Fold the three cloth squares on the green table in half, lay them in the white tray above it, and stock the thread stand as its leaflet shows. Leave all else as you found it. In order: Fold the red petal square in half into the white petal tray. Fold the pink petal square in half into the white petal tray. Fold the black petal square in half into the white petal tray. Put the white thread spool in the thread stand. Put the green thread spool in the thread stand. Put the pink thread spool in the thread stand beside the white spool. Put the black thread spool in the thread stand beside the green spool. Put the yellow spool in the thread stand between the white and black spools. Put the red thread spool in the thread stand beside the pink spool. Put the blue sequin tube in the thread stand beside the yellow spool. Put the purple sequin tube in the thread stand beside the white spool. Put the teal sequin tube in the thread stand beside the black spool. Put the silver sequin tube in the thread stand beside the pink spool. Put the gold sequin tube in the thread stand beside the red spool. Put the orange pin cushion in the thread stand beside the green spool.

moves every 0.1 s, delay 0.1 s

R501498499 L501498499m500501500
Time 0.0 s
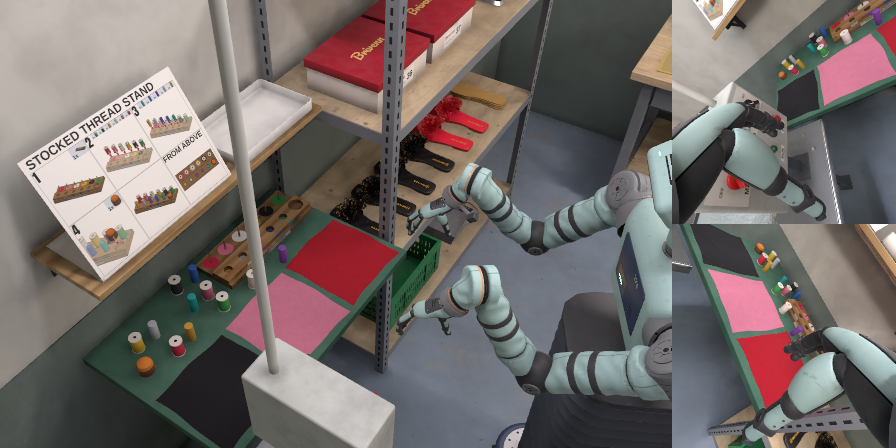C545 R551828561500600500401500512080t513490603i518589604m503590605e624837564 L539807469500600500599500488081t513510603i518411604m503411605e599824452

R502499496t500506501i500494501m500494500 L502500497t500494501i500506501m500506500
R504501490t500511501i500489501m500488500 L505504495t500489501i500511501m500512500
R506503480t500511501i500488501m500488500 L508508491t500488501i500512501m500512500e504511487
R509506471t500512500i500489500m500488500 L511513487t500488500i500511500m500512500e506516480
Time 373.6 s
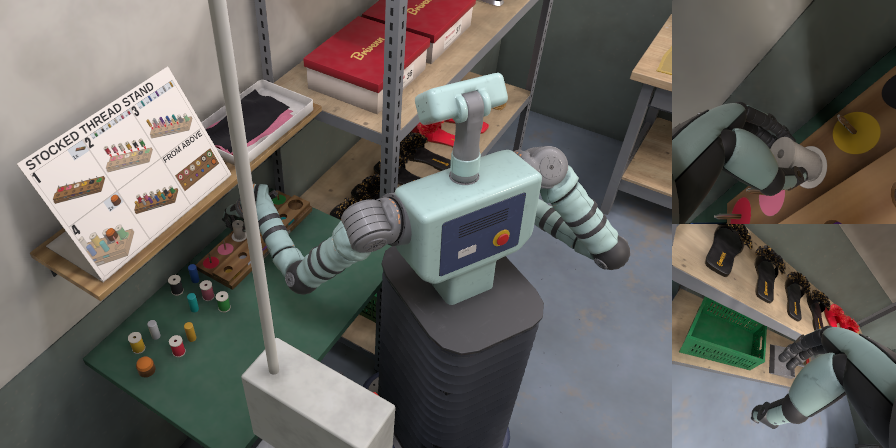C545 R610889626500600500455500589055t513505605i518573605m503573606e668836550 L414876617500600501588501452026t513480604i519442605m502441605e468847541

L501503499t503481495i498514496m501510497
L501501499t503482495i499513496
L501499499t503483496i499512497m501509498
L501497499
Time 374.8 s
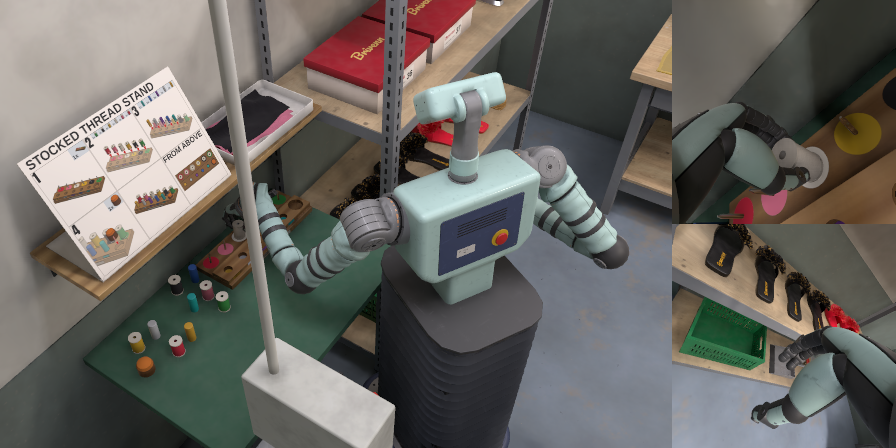C545 R610889626500600500455500589055t513505605i518573605m503573606e668836550 L414875617500600500588500452027t514481604i517441605m503441606e468847541

L501499500
L501500500t500489498i500509498m500506498
Lt500496499i500503499m500502499
Lt501500500i500499500m500499500
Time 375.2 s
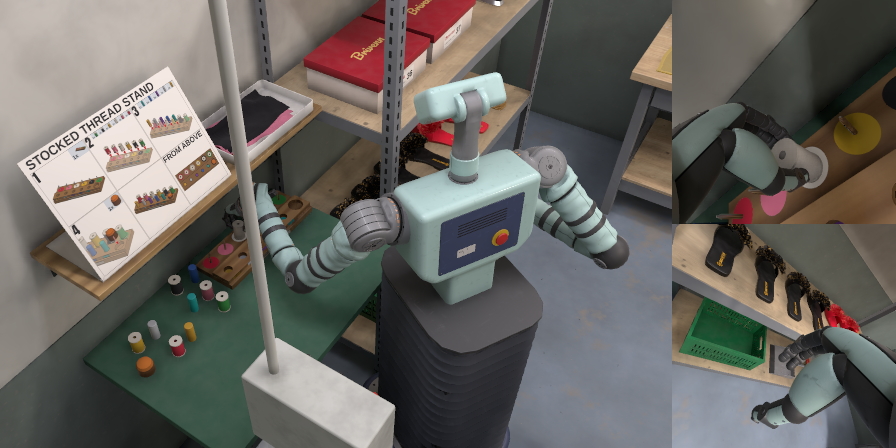C545 R610889626500600500455500589055t513505605i518573605m503573606e668836550 L414875617500600500588500452028t513482604i518442605m503441606e468847541

Lt501501500i499498500m500499500
Lt501501500i499498500m500498500
Lt501502500i500498500m500498500
Lt500505500i500494500m500493500
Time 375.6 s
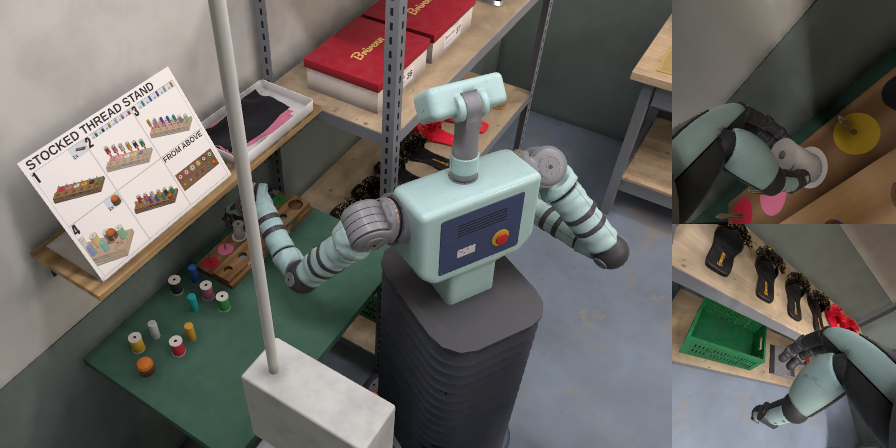C545 R610889626500600500455500589055t513505605i518573605m503573606e668836550 L414875617500600500588500452032t514483604i517439605m503439606e468847541

Lt499510500i500490500m500489500
Lt499508500
Lm501495500
hold
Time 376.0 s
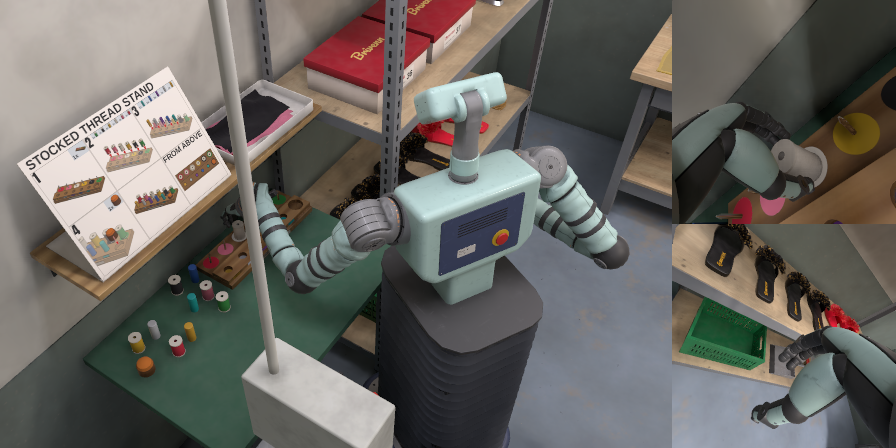C545 R610889626500600500455500589055t513505605i518573605m503573606e668836550 L414875617500600500588500452050t513492604i517430605m503429606e468847541

hold
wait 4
L501495499
L501490499
L501484499e495497501
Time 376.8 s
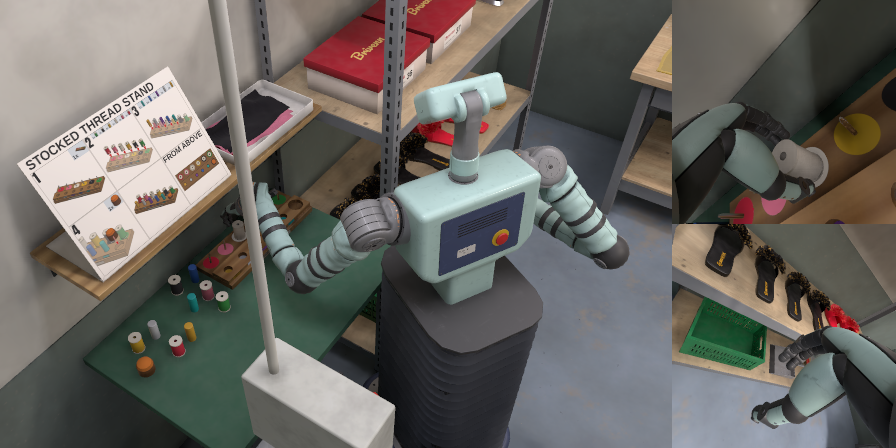C545 R610889626500600500455500589055t513505605i518573605m503573606e668836550 L414874617500600500588500452051t513493604i517429605m504428606e468847541

L500480497
L500480490500498500500
L499483481500495500500
L499489469500493500500
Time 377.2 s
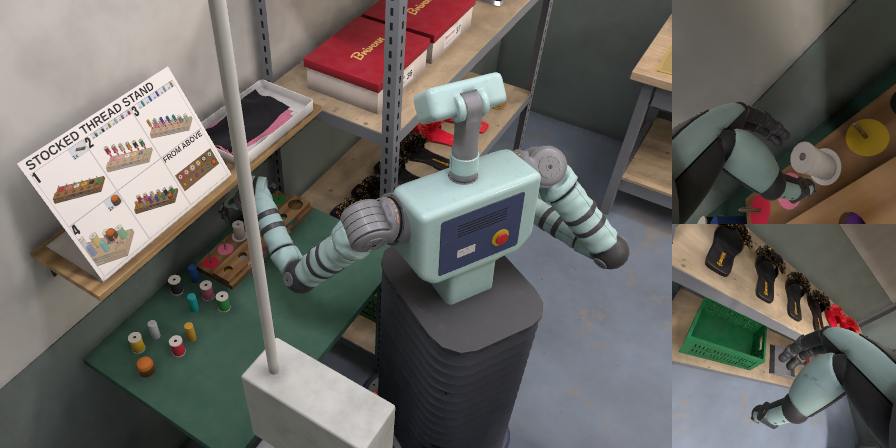C545 R610889626500600500455500589055t513505605i518573605m503573606e668836550 L414867614500600501589500454052t513493604i517429605m504428606e467846541

L499494459499490500500
L499497455499489499500
L499497454500489500500
L499498454500489500500
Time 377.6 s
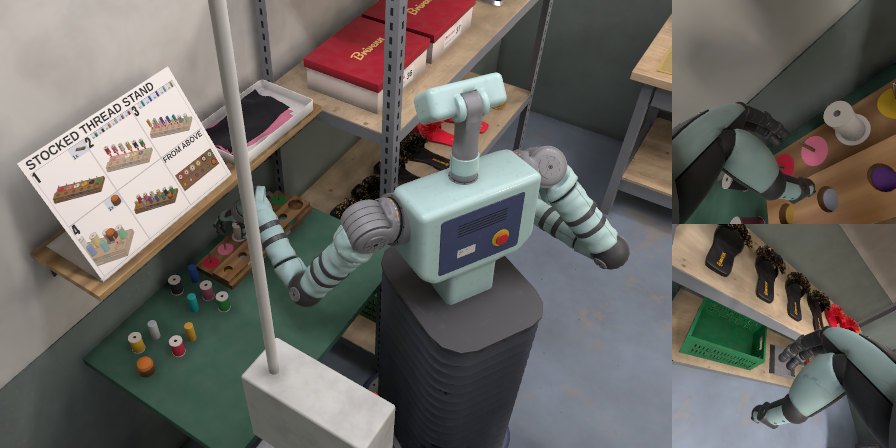C545 R610889626500600500455500589055t513505605i518573605m503573606e668836550 L413865597501600501594500467052t513493604i517429605m504428606e471850533

L499499455499488500500
L498502455499488500500e511505477
L497505455499488500500e511504475
L496506455499487500500e512503477
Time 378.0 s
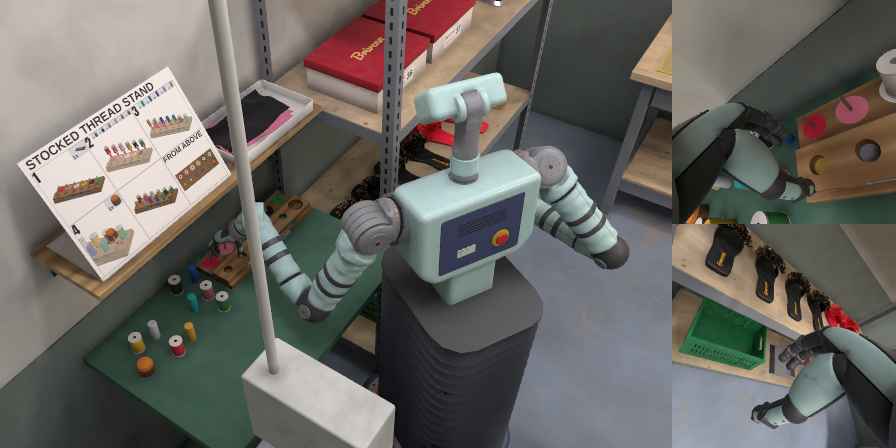C545 R610889626500600500455500589055t513505605i518573605m503573606e668836550 L412865577500600500599500484052t513493604i517429605m504428606e476853522

L496507455499487500500
L497507457500488500500
L497506461500489500500
L497504471499491500500
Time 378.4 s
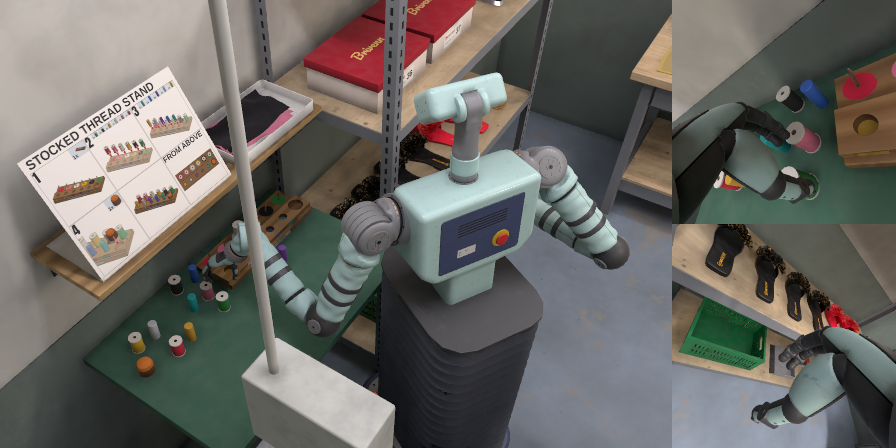C545 R610889626500600500455500589055t513505605i518573605m503573606e668836550 L410869558500600501600500503052t513493604i517429605m504428606e482855512

L498502482499494500500
L500500491
L500499498
hold
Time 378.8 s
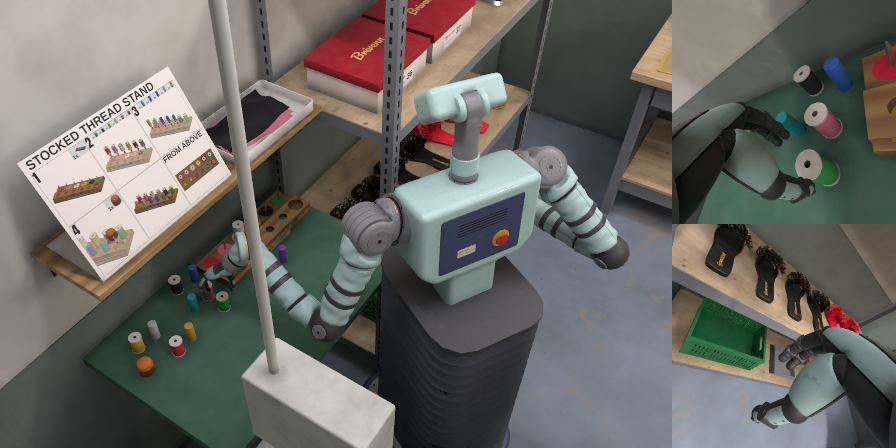C545 R610889626500600500455500589055t513505605i518573605m503573606e668836550 L409870551500600500599500510052t513493604i517429605m504428606e484855508

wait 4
L500499501
hold
hold
hold
L501500500
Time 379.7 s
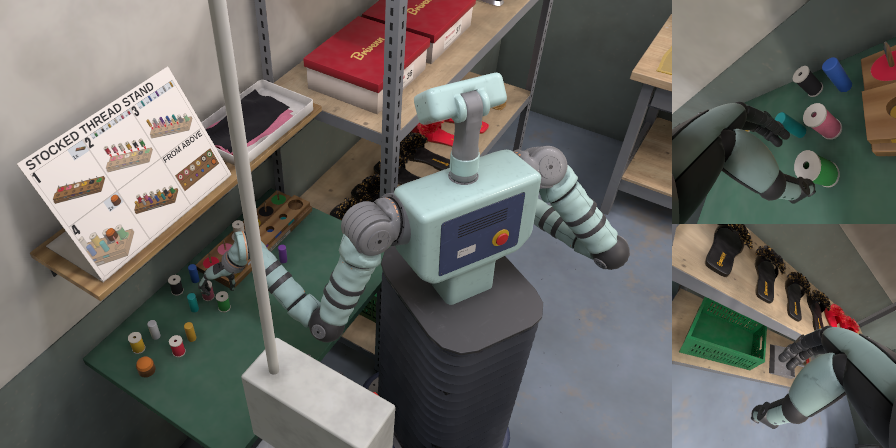C545 R610889626500600500455500589055t513505605i518573605m503573606e668836550 L409870551500600500600500510052t513493604i517429605m504428606e484855509

L501503500
L501506501
L501509501
L501511500
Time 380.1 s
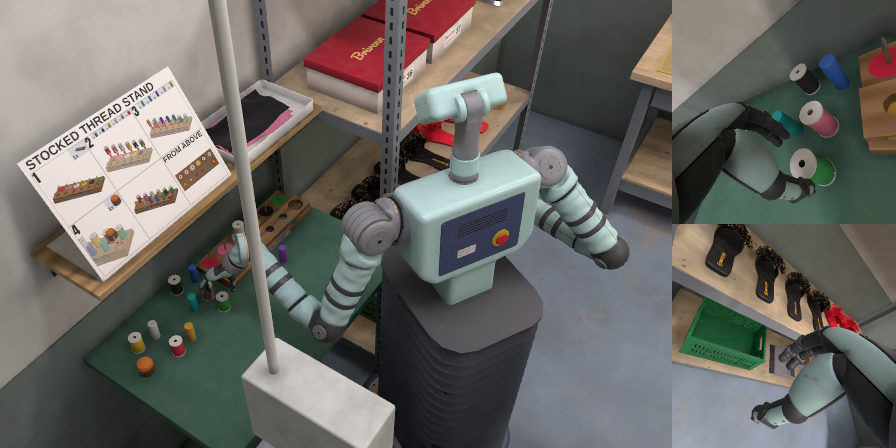C545 R610889626500600500455500589055t513505605i518573605m503573606e668836550 L409873551500600500599500510052t513493604i517429605m504428606e485855508

L501513500e501499493
L500512500e501499493
L500510500e501499496
L500507500
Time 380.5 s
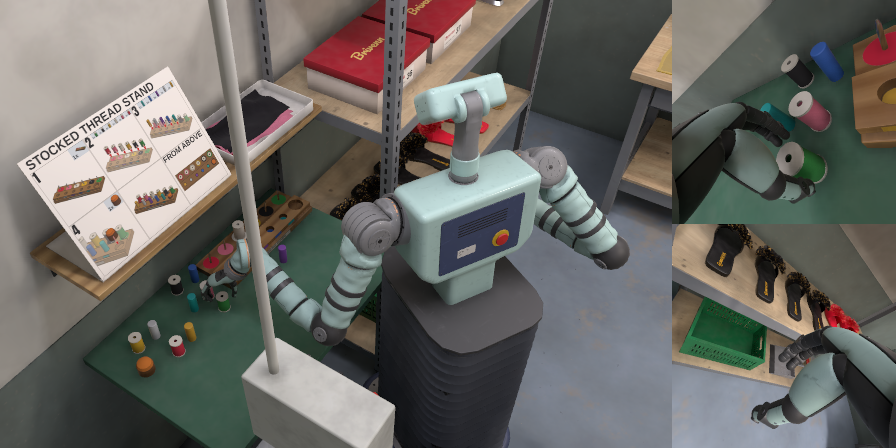C545 R610889626500600500455500589055t513505605i518573605m503573606e668836550 L409878551500600500600500510052t513493604i517429605m504428606e485855506

L500504500
hold
L501499500
hold
hold
